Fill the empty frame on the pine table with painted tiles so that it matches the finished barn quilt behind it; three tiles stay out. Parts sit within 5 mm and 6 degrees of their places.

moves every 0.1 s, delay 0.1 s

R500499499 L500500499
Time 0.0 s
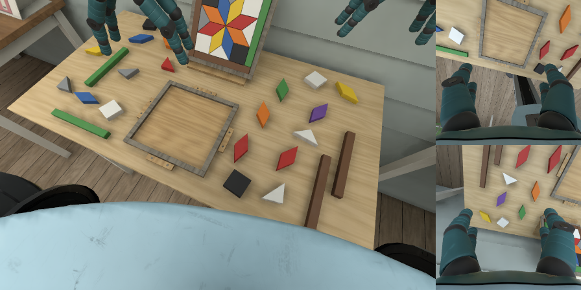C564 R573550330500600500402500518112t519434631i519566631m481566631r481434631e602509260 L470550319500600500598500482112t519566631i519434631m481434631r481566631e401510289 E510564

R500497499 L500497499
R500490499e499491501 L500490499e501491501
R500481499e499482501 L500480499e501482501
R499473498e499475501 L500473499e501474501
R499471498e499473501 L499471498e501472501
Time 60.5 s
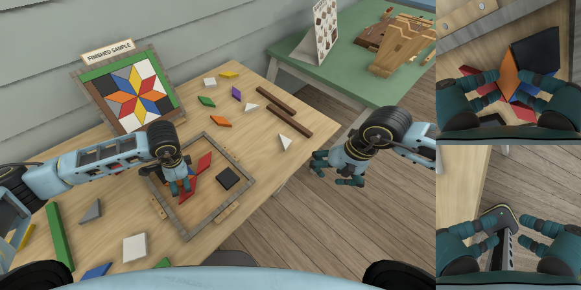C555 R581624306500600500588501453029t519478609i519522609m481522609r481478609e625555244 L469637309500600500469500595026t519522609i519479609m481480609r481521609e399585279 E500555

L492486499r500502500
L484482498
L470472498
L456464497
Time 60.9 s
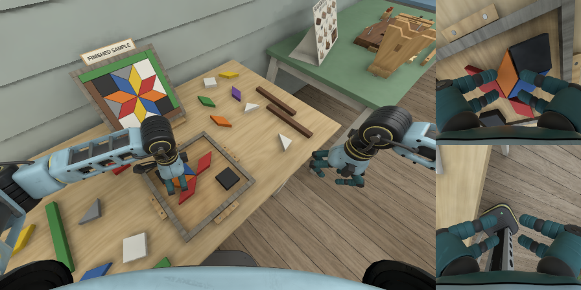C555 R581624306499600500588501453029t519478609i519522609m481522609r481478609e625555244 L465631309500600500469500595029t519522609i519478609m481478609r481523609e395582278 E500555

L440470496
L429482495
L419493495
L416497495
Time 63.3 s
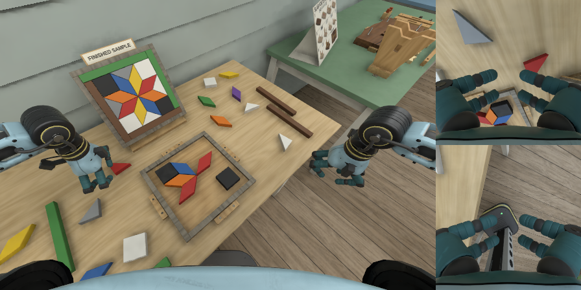C555 R581624306500600500588500453029t519478609i519522609m481522609r481478609e625555244 L416624308500600500469500595029t519523609i519478609m481478609r481523609e372556247 E500555

B502493512
R501500500 B503488522
B503483531
B505477539
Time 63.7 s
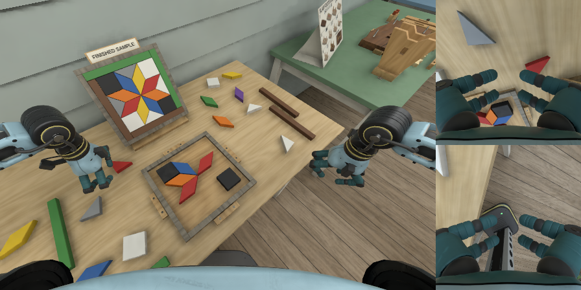C555 R582624306500600500588500453029t519478609i519522609m481522609r481478609e627555246 L417624308500600500469500595029t519523609i519478609m481478609r481523609e373556245 E500555

B506473547
B508469555
B509465561
B510462567
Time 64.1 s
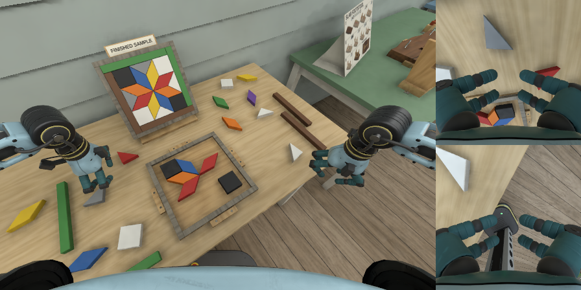C555 R582624306500600500588500453029t519478609i519522609m481522609r481478609e627555248 L417624308500600500469500595029t519523609i519478609m481478609r481523609e373556245 E500555

B511459572
B512457577
B512455580
B513453582
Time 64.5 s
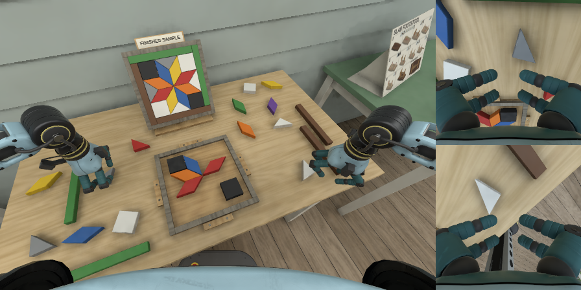C555 R581624306500600500588500453029t519478609i519522609m481522609r481478609e627555249 L416624308500600500469500595029t519523609i519478609m481478609r481523609e374556244 E500555

B513452583
B513453584
B513454583
B513454581
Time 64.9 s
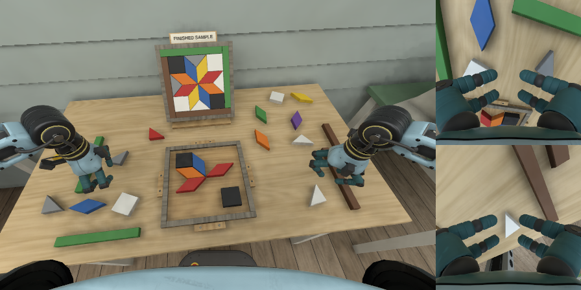C555 R581624306499600500588501453029t519478609i519522609m481522609r481478609e627555249 L416624308500600500469500595029t519523609i519478609m481478609r481523609e373556244 E500555

B512455579
B512457575
B511460570
B510464564
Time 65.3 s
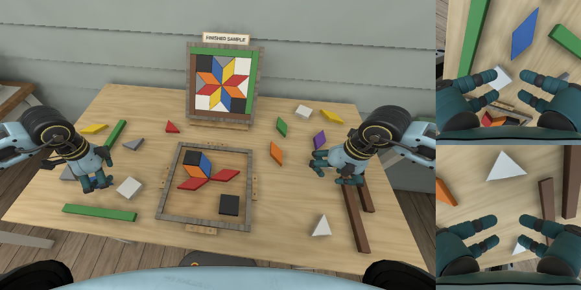C555 R581624306500600500588501453029t519478609i519522609m481522609r481478609e626555248 L416624308500600500469500595029t519523609i519478609m481478609r481523609e373556244 E500555

B508467558
B507471552
B506475544
B505480535
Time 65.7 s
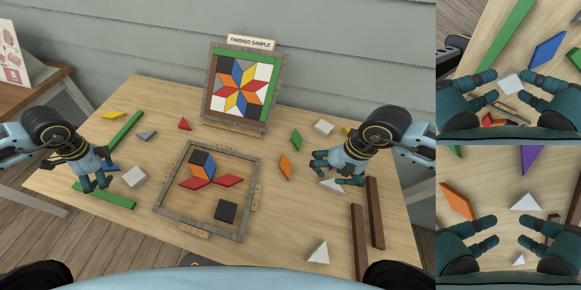C555 R581624306499600500588501453029t519478609i519522609m481522609r481478609e626555246 L416624308500600500469500595029t519523609i519478609m481478609r481523609e372556245 E500555

B503485527
B502490518
B501495509
hold
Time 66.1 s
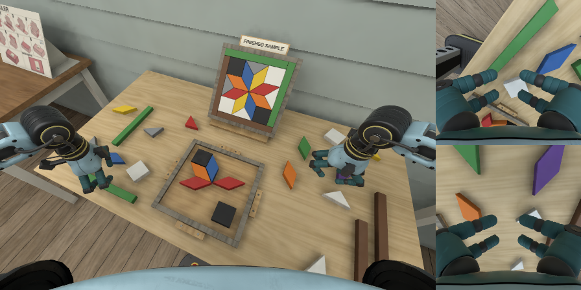C555 R581624306499600500588501453029t519478609i519522609m481522609r481478609e625555244 L416624308500600500469500595029t519523609i519478609m481478609r481523609e371556246 E500555

hold
hold
hold
hold
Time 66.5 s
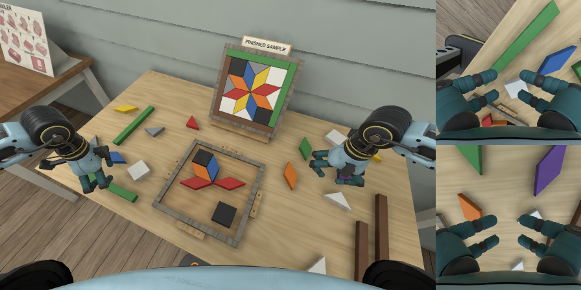C555 R581624306500600500588500453029t519478609i519522609m481522609r481478609e625555244 L417624308500600500469500595029t519523609i519478609m481478609r481523609e372556247 E500555

R503502503500505500500t500494503i500506503m500506503r500494503 L499504503500503500500t500501501i500499500m500499500r500501500
R506504508500511500500t500483515i500515515m500515515r500485515 L496508507500507500500
R512506517500521500500t500486514i500514514m500514514 L493512514500513500500t500501500
R517506525500530500500t500491509i500513511m500513511r500487511 L491513521500519500500
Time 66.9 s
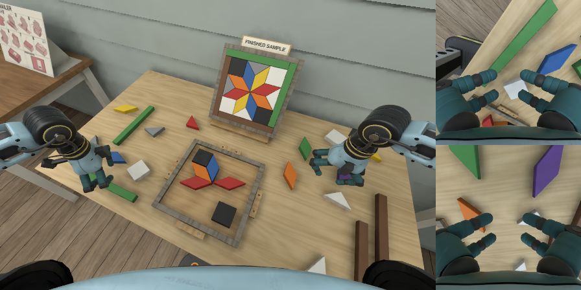C555 R583625308500600500583500444054t519464621i519534620m481534620r481466620e625556246 L415626310500600500475500597030t519523609i519477609m481477609r481523609e372558248 E500555

R522507533500541500500t500496503 L488514529500525501500
R527507538500548500500 L486514534501529501500
R529507542500553499500t500498501 L484512537501531500500
R530506543501555499500 L484511537501532500500
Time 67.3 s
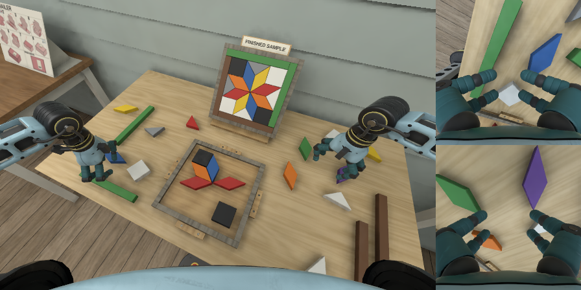C555 R591628320499600499547500412065t519460624i519541625m481541625r481459625e623559251 L411630320500600499505501600031t519524609i519477609m481477609r481524609e374564254 E500555

R530506544501556499500 L485510534501529500500
R530506544501556499500 L487511529501525501500
R531506544501556499500 L491509521501518501500
R530505543501555499500 L494506513501512501500
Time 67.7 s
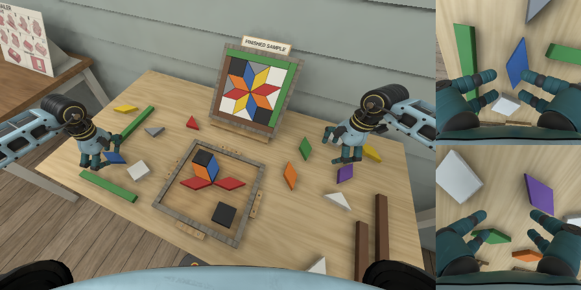C555 R601630334499600499487499401066t519459625i519541625m481541625r481459625e620564260 L407634330500600499533501594031t519524609i519477609m481477609r481524609e378568260 E500555

R529505542501553499500 L497503507501507500500
R527504539501549499500 L498501503
R523505533501542499500 L499501501
R518505526501534499500
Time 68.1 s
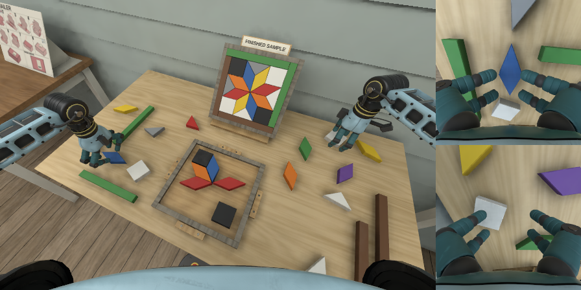C555 R610632347499600499437499423066t519459625i519541625m481541625r481459625e613567271 L406635332500600500539500592031t519524609i519477609m481477609r481524609e378569261 E500555

R512505518501524499500
R508503511501515499500
R504501506501508499500
R502500502
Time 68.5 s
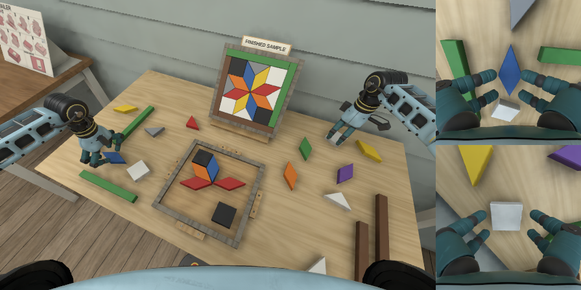C555 R614633352499600500421499438066t519459625i519541625m481541625r481459625e609568276 L406635332500600500539500592031t519524609i519477609m481477609r481524609e378569261 E500555

R501500500
hold
hold
R500500499
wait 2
R500501499500501500500
